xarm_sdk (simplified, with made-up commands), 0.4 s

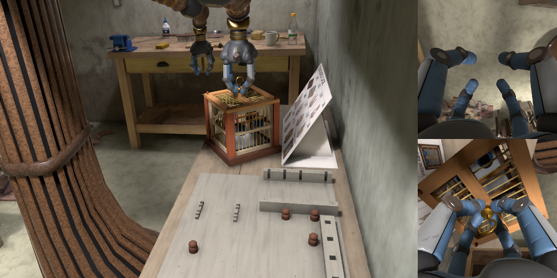R 579 150 250, -1 0 -100, -65 76 0, 19, tips 0 -18 179, 18 3 178, -4 20 178, -20 -3 179. L 366 939 106, 0 1 -100, 67 -74 -1, 60, tips 0 40 179, 39 0 179, 0 -40 179, -40 0 179. Camera 584 -1123 673, -9 89 -44, 100 7 -7
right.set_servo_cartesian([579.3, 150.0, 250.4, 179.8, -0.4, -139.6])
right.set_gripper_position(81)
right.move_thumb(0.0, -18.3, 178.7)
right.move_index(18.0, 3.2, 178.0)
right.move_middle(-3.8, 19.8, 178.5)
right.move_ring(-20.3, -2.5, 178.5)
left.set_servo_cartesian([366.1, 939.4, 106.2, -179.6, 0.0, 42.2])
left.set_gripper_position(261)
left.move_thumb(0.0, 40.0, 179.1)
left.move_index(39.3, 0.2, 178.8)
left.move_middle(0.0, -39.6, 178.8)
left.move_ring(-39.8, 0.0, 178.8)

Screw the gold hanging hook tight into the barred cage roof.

right.set_servo_cartesian([579.4, 150.0, 250.7, 179.8, -0.5, -139.9])
right.set_gripper_position(159)
right.move_thumb(0.0, -29.3, 178.4)
right.move_index(28.9, 1.8, 177.8)
right.move_middle(-2.2, 30.6, 178.5)
right.move_ring(-30.5, -2.0, 178.6)
left.set_servo_cartesian([366.3, 939.4, 106.1, -179.6, 0.0, 42.1])
left.set_gripper_position(263)
left.move_thumb(0.0, 39.9, 179.0)
left.move_index(39.1, 0.0, 179.2)
left.move_middle(0.3, -40.4, 179.1)
left.move_ring(-40.3, 0.0, 179.0)
